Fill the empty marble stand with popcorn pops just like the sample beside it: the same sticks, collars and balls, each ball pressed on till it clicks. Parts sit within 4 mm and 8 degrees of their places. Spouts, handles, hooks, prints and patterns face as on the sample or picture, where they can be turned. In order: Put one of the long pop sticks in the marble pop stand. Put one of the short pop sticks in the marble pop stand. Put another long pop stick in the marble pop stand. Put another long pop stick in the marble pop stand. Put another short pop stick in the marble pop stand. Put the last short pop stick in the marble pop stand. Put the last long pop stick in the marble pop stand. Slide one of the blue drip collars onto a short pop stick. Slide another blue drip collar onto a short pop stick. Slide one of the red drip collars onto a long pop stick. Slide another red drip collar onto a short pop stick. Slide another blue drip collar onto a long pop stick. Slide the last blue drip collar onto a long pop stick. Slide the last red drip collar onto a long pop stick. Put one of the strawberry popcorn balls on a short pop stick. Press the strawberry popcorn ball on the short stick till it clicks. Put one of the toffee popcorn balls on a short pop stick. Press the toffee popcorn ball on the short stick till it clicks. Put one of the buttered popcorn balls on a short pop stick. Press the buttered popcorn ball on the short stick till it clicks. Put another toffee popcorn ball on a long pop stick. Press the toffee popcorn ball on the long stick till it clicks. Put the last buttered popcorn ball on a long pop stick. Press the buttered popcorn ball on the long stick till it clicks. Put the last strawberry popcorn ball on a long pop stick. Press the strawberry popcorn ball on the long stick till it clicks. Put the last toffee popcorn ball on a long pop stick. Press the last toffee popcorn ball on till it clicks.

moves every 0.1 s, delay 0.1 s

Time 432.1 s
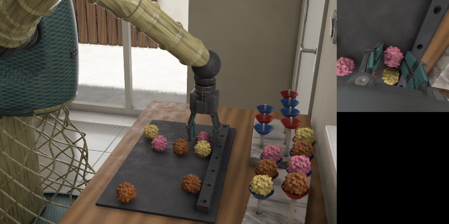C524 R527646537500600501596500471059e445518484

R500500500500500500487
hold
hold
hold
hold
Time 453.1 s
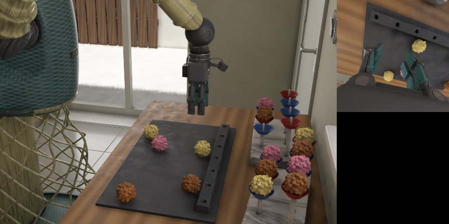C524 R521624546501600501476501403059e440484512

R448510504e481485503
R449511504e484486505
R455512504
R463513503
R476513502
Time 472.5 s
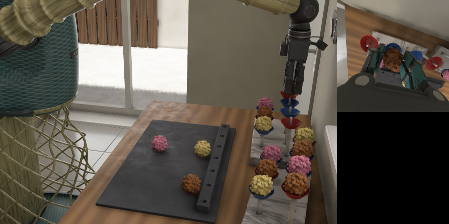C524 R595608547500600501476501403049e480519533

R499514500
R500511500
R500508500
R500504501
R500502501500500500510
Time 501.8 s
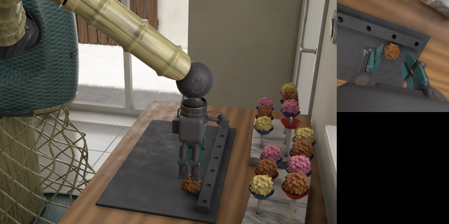C524 R515635473500600501476501403059e417508472

R500512502
R500517502
R501519502
R500517502
R500512501
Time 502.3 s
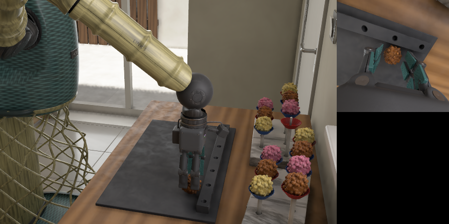C524 R515644474500600501476501403059e420510473

R500506501
hold
R500500500
R500499500500500500487
hold
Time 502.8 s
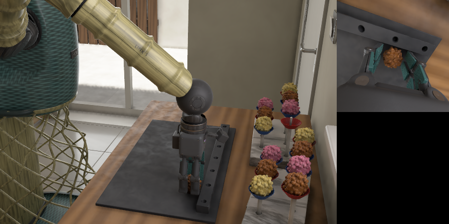C524 R515646474500600501476501403059e422512473

hold
hold
hold
R499500501500500500495
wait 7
R499494501
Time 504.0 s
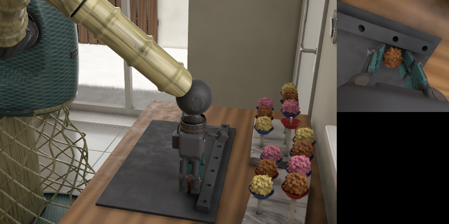C524 R515646474500600501476501403050e422512472

R500486501
R505474503e492492501
R510465506
R519460510
R527459514
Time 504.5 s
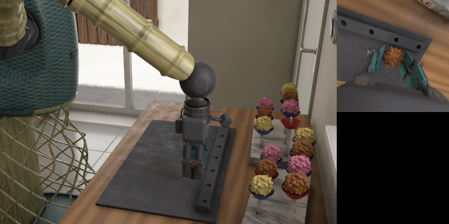C524 R518634476501600501476501403050e419508474

R534461517e516491515
R538466519
R540470520
R542473521
R543475522
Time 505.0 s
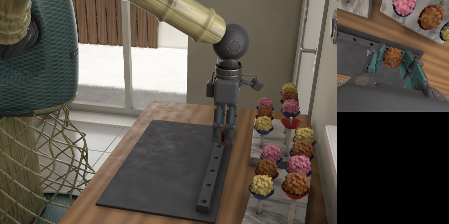C524 R538614485500600501476501403050e429502483

R544477523e531504521
R545478522
R545479521
R545479523
R545480524
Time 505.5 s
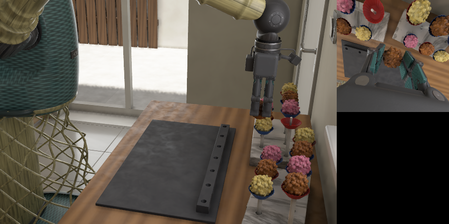C524 R563602497500600501476501403050e447504497

R545482523
R545487522e535520527
R540497519
R531506516
R518511510
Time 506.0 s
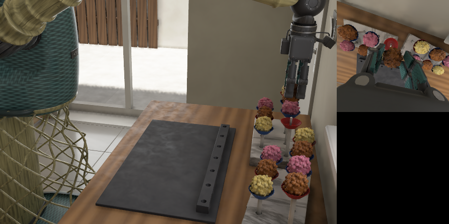C524 R586596509500600501476501403050e467513512

R507511504
R501506500
hold
hold
R500500501
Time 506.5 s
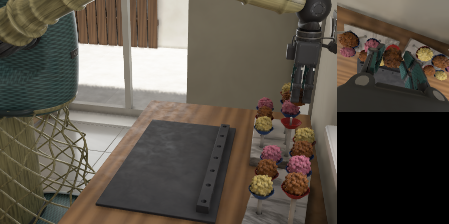C524 R589599511500600501476501403050e471518516

R499501501
R496505500
R493510499
R493515499
R494518500
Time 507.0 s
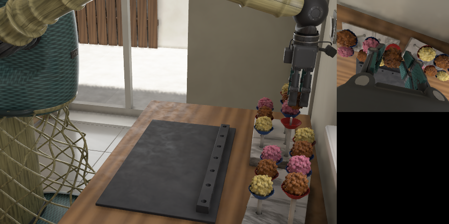C524 R588603511501600501476501403050e470518515

R496518500
R498516500
R500514500
R500513501
R500510501
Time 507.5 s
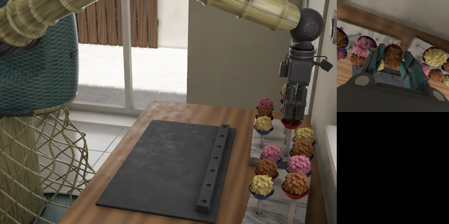C524 R586612510500600501476501403050e471520513

R500507501e500505496
R500504501
R499502500500500500510
R500501500500500500507
hold
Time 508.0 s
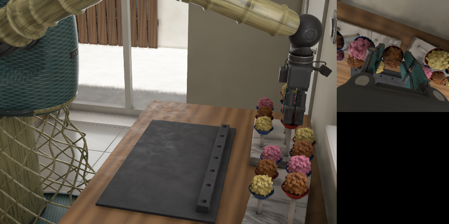C524 R586615510500600501476501403058e471522512

R500500501
R499498501
R499491501
R500485500
R499481501
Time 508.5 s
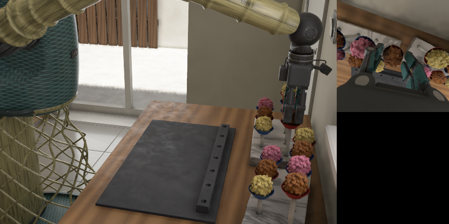C524 R586613510500600501476501403057e471521512

R499480501
R499487501
R499496501
hold
R500500500500500500461
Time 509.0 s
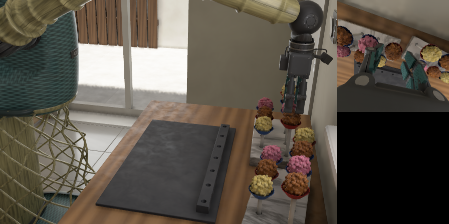C524 R586607511500600501476501403057e469518513

hold
hold
hold
hold
hold
hold
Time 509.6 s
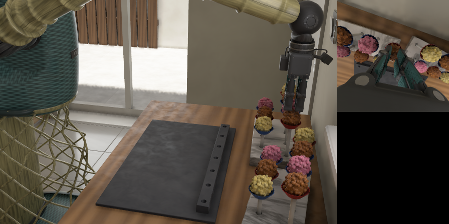C524 R586607511500600501476501403018e469518513

R500501500
R500504500
R500506500
R500507501
R500509501
R500512501
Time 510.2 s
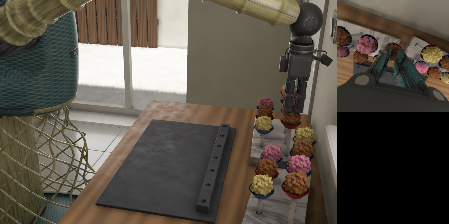C524 R586608511501600501476501403018e470518513

R500512500
hold
hold
hold
R500505500500500500505
R500500500
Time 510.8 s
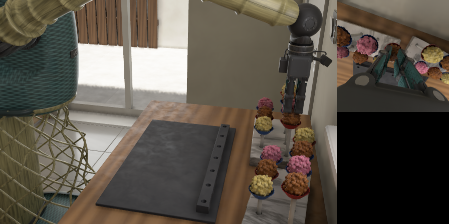C524 R586608511501600500476501403018e470518513

R500496500
R498491501
R492483502
R485476504500500500540e485482493
R476472506500500500540
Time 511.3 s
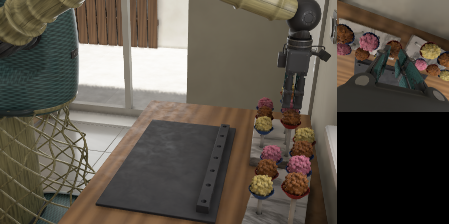C524 R584603511501600500476501403027e468515513

R469471508500500500540
R465472509500500501520
R464474510
R467481508
R473487506e476484491
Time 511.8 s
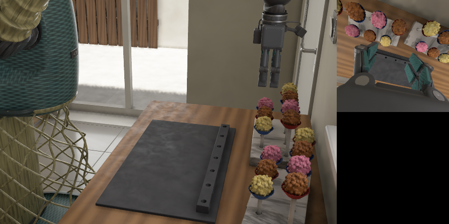C524 R566589516501600500476501403080e452498508

R482496505
R491502503
R497503502
hold
hold
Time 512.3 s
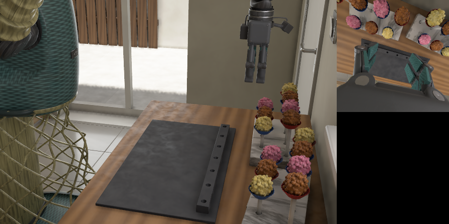C524 R559588517500600501476501403080e445493506

hold
R500500500
hold
hold
hold
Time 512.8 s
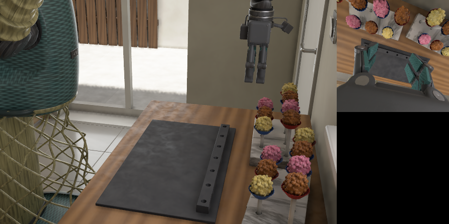C524 R559588517500600501476501403080e445493506

hold
hold
hold
hold
hold
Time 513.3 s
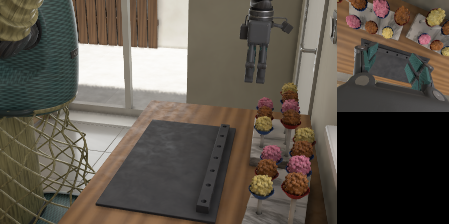C524 R559588517500600501476501403080e445493506

done
